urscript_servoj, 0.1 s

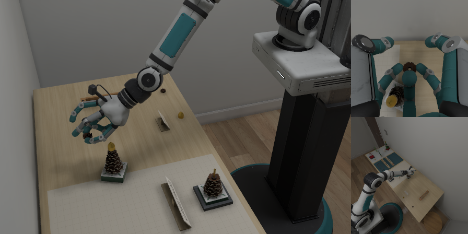R joints -17 47 92 44 -16 110, 814 185 154, 80 5 -60, -45 -61 -65, 50, tips 0 -57 147, 54 -18 147, 13 17 148, 12 -17 94, -20 -7 148. Torso joints 760. Base. Camera 785 1111 891, -20 -77 -60, -97 25 0
servoj([-0.3024, 0.8204, 1.6125, 0.7685, -0.2822, 1.9175])
rq_move(174)
set_thumb([0.000, -0.057, 0.147])
set_index([0.054, -0.018, 0.147])
set_middle([0.013, 0.017, 0.148])
set_ring([0.012, -0.017, 0.094])
set_little([-0.020, -0.007, 0.148])
set_torso([0.760])
set_base([0.000, 0.000, 0.0000])

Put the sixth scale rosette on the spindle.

servoj([-0.3632, 0.7270, 1.7283, 0.7875, -0.3044, 1.9132])
rq_move(177)
set_index([0.055, -0.018, 0.147])
set_middle([0.011, 0.015, 0.147])
set_ring([0.012, -0.017, 0.093])
set_little([-0.017, -0.005, 0.147])
